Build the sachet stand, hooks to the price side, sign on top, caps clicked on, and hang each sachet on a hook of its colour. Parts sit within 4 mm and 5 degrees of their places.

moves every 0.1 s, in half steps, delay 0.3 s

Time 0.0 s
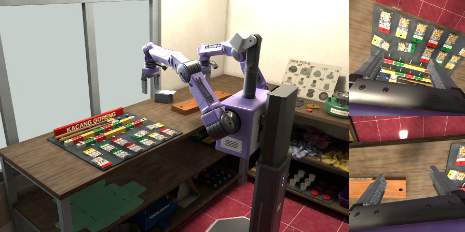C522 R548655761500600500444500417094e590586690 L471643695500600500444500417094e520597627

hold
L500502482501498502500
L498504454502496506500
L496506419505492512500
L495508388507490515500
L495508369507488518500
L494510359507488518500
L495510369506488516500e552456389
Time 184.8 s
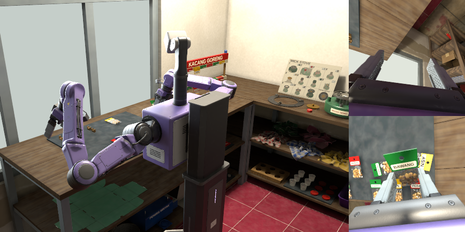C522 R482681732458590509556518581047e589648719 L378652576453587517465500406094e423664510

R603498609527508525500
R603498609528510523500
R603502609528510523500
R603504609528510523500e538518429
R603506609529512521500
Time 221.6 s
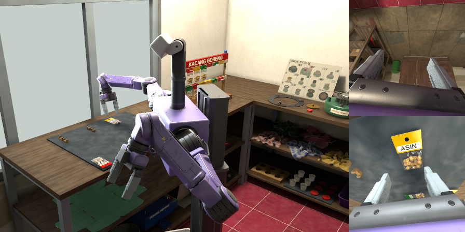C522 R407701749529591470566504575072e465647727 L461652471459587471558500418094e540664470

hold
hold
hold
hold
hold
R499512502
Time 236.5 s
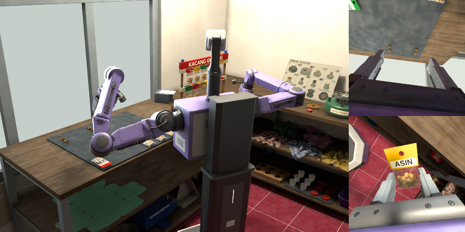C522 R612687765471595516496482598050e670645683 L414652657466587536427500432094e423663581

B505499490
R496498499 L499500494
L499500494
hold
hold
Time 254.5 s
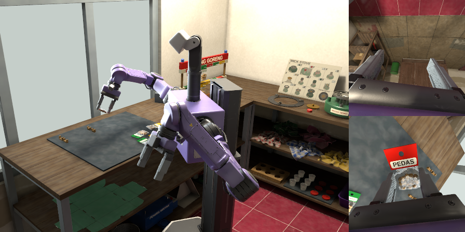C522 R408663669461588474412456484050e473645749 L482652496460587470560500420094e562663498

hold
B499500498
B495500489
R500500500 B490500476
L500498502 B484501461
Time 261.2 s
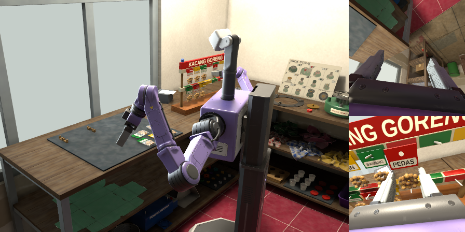C522 R574655844431517570571500570050e630687735 L451652560450587503494500400094e513663510

R475506524498500499500
R476506522
R476506522
R479506522
R479508522
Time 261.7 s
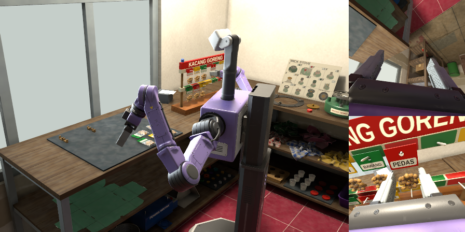C522 R571656848431518570571500571050e628685738 L451652560450587503494500400094e513663510

hold
hold
hold
R500500500
hold
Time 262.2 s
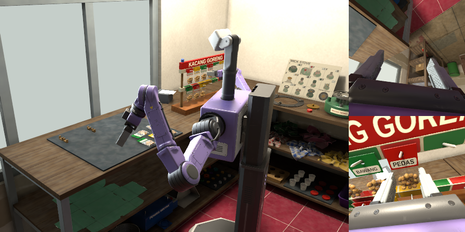C522 R567657852431518570571500571050e626683741 L450652560450587503494500400094e513663510

hold
hold
R500500500500500500511
hold
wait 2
R502498497
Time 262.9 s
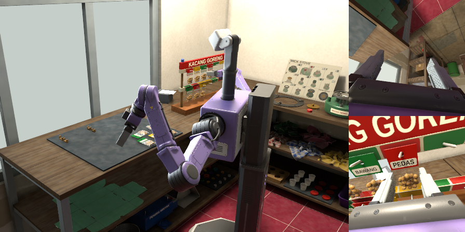C522 R567657852431518570571500570061e626683741 L451652560450587503494500400094e513663510

R517494480
R531488461
R533484429496498495500
R518480406491498488500
R482486390484498481500
R450494383478498476500
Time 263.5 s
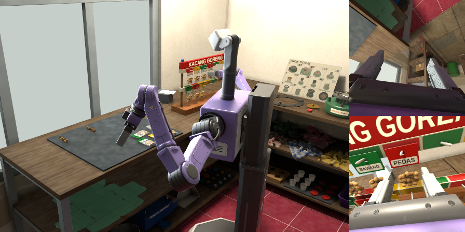C522 R570655847431519570571500570061e629685737 L451652560450587503494500400094e513663510

R427504381475498474500
R418508379473498472500
R416512378473498470500
R416514378473498470500
R418516376473498470500
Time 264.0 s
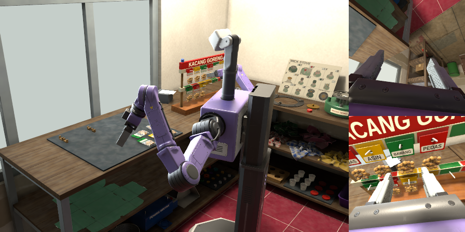C522 R562654824434538565570499571061e637682731 L451652560450587503494500400094e513663510

R416518375472498471503
R418520376472498471500
R418522376472498471506
R419522377474498471500
R419524377474498471505
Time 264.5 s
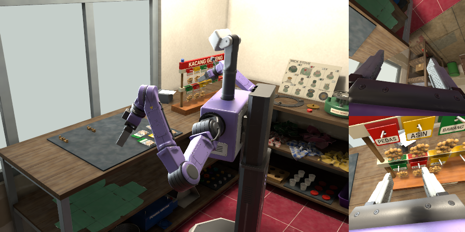C522 R546657800444561555569499572064e638671737 L451652560450587503494500400094e513663510

R419526377474498471500
R421528379473498470500
R422530377472498471500
R422532377473500472500
R422532377473500472500
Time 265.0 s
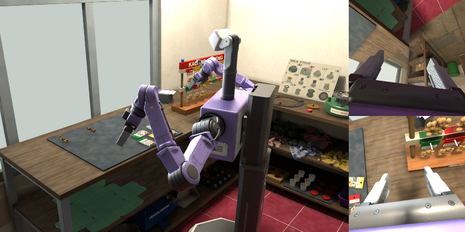C522 R530662775457580542568498573073e627658750 L451652560450587503494500400094e513663510

R424534378474498471500
R424536378474498471500
R425536379473498472500
R425538379473498472500e360458513
R425538379475498474500
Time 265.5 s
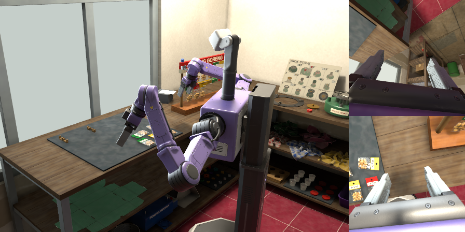C522 R514669751475593526568498574073e604645760 L451652560450587503494500400094e513663510

R425542379475498474500
R425544379474498475500
R424544381474498475500
R424544381474498475500
R426546382474498475500
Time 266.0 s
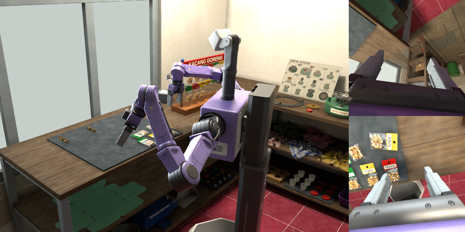C522 R499677727494599510567497574073e576638761 L451652560450587503494500400094e513663510

R426548382474500475500
R424550384474500475500
R426550385474500475500e385538430
R426552385474498475500e390546420
R428554386474498475500
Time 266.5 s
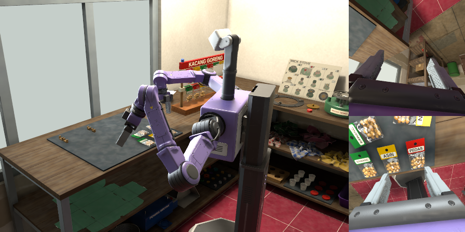C522 R485686703512599492566498575073e549640752 L451652560450587503494500400094e513663510

R432562394476500479500
R441570409479500482500
R457576438486500489500
R473572465490500493500
R487552488
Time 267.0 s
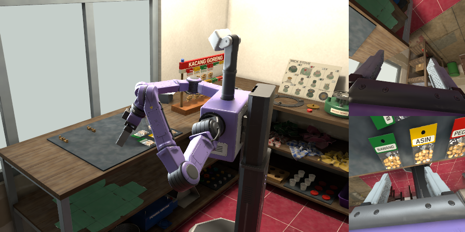C522 R471697681530593476565498576073e528649735 L450652560450587503494500400094e513663510

R494530498
R497510500
hold
hold
hold
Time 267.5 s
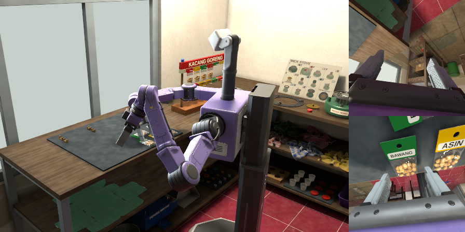C522 R468707676533590473565499576073e525654729 L451652560450587503494500400094e513663510

R495512504499500502500
R494524505
R494532505
R496534502
R499524502
R500514500
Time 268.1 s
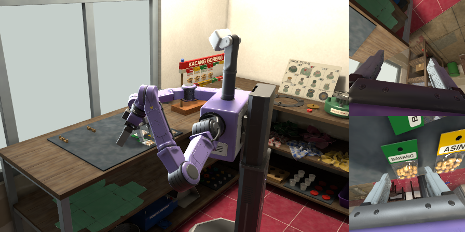C522 R467710677532590472565500576073e525656729 L451652560450587503494500400094e513663510

hold
R500500500502500501475
R500500500
hold
hold
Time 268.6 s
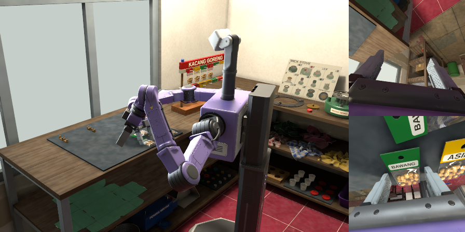C522 R467713677532591472565500576061e525657728 L451652560450587503494500400094e513663510

R500494500500500500496
R503472502
R507444510500498503500
R527428535504492508500
R548426563510484513496
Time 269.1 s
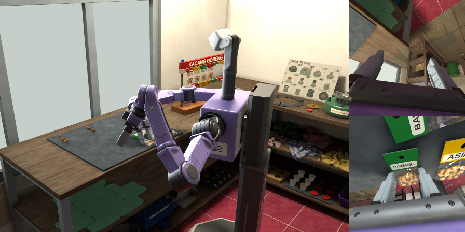C522 R467712677532591473565500576049e525656729 L450652560450587503494500400094e513663510

R567442590514478518509
R580456607517474520500
R585470613517474520490
R587476615518476523508
R587478615518478523500e625478580
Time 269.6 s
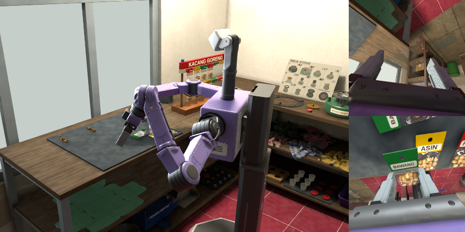C522 R476699689525595482557501582049e535648741 L450652560450587503494500400094e513663510

R587480617516478525490e632486571
R588480616515480524497e645492563
R586480616514482525500e653498552
R583482609512484524500
R559488579510490517500
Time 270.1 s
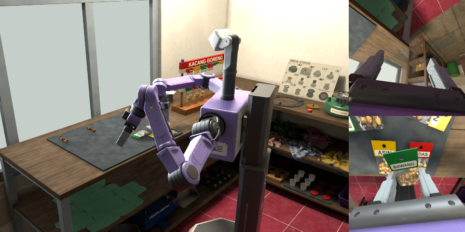C522 R493695712510599495543500590047e559643757 L450652560450587503494500400094e513663510

hold
R511498516503498502496
R500500503501498498509
R500500500500498500490
R500500500500500500500
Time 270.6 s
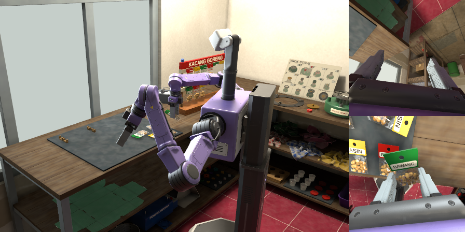C522 R503693726498600501537499593049e579644762 L451652560450587503494500400094e513663510

hold
R500500500
hold
R507500508500502500497
R523498530502510501500
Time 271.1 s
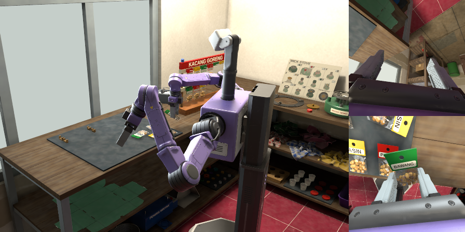C522 R503693727499600502537499593046e579644762 L451652560450587503494500400094e513663510

R545498556502518504500
R566496582504526505507
R582496601504530505500
R589496609506530505500
R591496613508530506500
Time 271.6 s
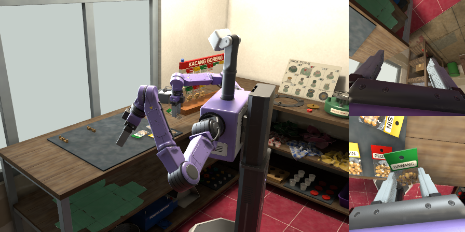C522 R509692733497600503544499590047e588645763 L450652560450587503494500400094e513663510

R590496614511528508500
R591496615513526510500
R591496615514524511500
R590496617516522512500e598526449
R590496617518520513500
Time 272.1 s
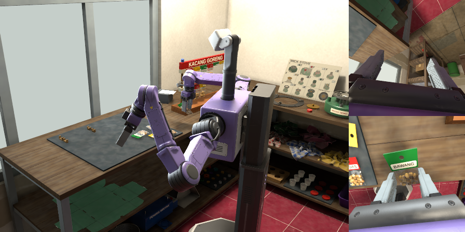C522 R526692756492599509561498579048e613650758 L450652560450587503494500400094e513663510

R590494620519518514500
R590494620521516516500
R590492620524514515500
R589494619525512516500
R589492619528508519500
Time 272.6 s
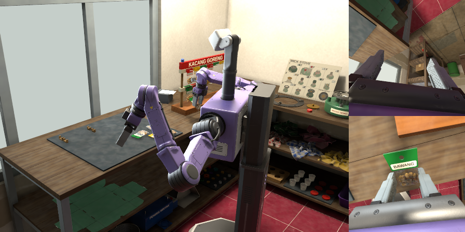C522 R544691779485597521572496570048e632656747 L451652560450587503494500400094e513663510

R589492619529506522500
R587492617530504523500e541536441
R587492617529502524500e528544449
R586492619531500526500e522544454
R586490619533498529500e510556460
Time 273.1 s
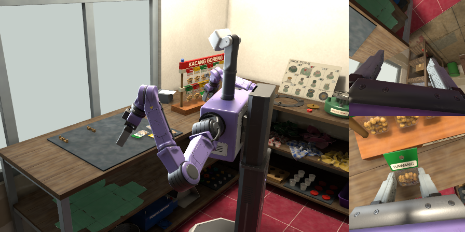C522 R562689803474588539576494564048e642663735 L451652560450587503494500400094e513663510

R586490619534496531500e501560468
R586488616535494533500
R584486615534492535500
R580486610533490537500
R569488609531490536500
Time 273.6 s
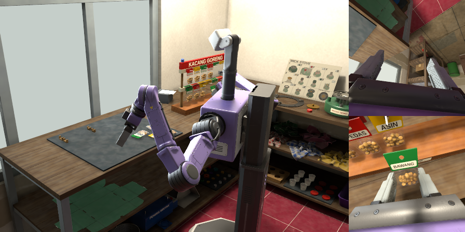C522 R579687826457572555576495565048e644673727 L451652560450587503494500400094e513663510

R546494609529490534500
R518500606524492528500
R490506590517494518500
R474508568
R476504539
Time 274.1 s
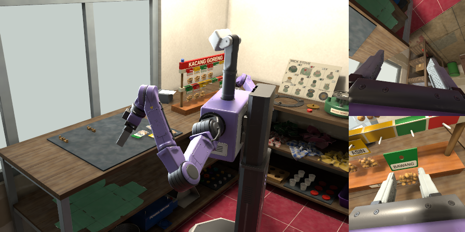C522 R591686848439547563572500570048e636681733 L451652560450587503494500400094e513663510

R485500516502500501500
hold
hold
hold
hold
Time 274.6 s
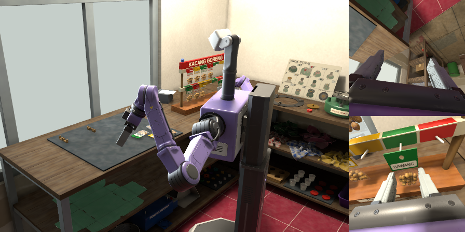C522 R588687856436542564571500570048e631680739 L451652560450587503494500400094e513663510

hold
hold
R497498500
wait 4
R490502510
R481504518
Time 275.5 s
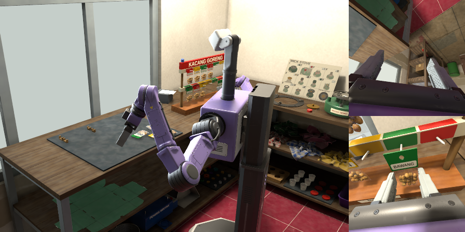C522 R587687856436542564571500570048e631680739 L451652560450587503494500400094e513663510

R472506527
R471508528
R471508528
R475508526
R481506518
R490504510
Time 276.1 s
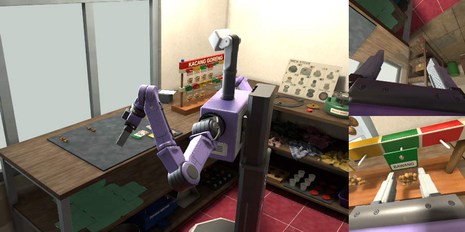C522 R583688861436542564571500571048e627678743 L451652560450587503494500400094e513663510

hold
hold
hold
hold
hold
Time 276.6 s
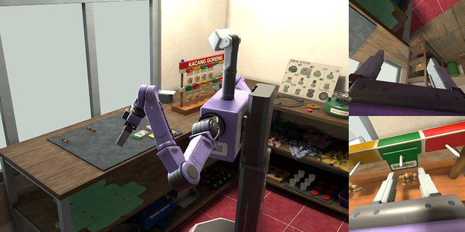C522 R580689863436542564571500571048e625677745 L451652560450587503494500400094e513663510

hold
R500502500
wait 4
R500498500500500500514
hold
hold
hold
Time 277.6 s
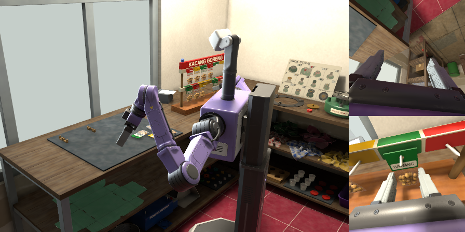C522 R580689864436542564571500571062e625678745 L451652560450587503494500400094e513663510

R510498490
R528492473
R538482446501496498500
R538466419502490494500
R518454396502480487500
R488448382503472480500
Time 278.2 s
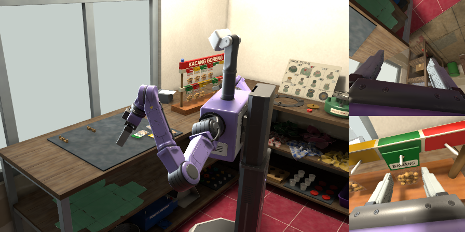C522 R582689861436542564571500570062e628679743 L450652560450587503494500400094e513663510

R460450373504466475500
R443454373503462472500
R434460371504460471500
R430464373503460470500
R426470372503462470500
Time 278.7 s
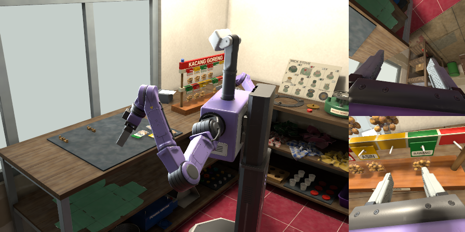C522 R583680840432548556559491580062e638680731 L451652560450587503494500400094e513663510

R423474373501462468500
R420478373501464468500
R419482375501464468500
R416486378502466467500
R415492379501466466500e499454524
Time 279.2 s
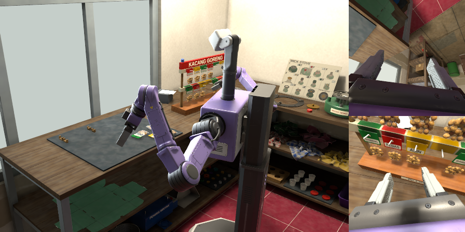C522 R569673815432561540534479591062e644674727 L451652560450587503494500400094e513663510

R412496380501468466503e492448534
R411500381501468466500e486446542
R409502385502468467500
R409506387502468467500
R408508389502470467500
